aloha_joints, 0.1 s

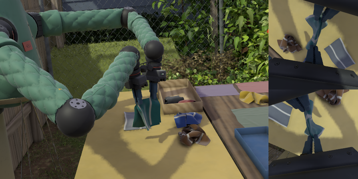R joints 59 40 -69 124 64 -95 33, 626 -78 201, 11 9 -99, 69 -72 1, 8. L joints 90 29 -103 107 91 -72 -59, 690 -14 202, -8 -10 -99, -69 72 -2, 2. Torso joints 786. Base. Camera 711 -1589 679, -6 96 -27, 100 4 -8
[1.571, 0.515, -1.801, 1.872, 1.593, -1.265, -1.034, 0.02, 1.025, 0.705, -1.211, 2.165, 1.124, -1.667, 0.567, 0.07, 0.786, 0.000, 0.000, 0.000]

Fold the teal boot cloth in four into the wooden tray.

[1.571, 0.566, -1.802, 1.908, 1.564, -1.251, -0.886, 0.00, 1.047, 0.680, -1.228, 2.138, 1.130, -1.648, 0.424, 0.05, 0.786, 0.000, 0.000, 0.000]
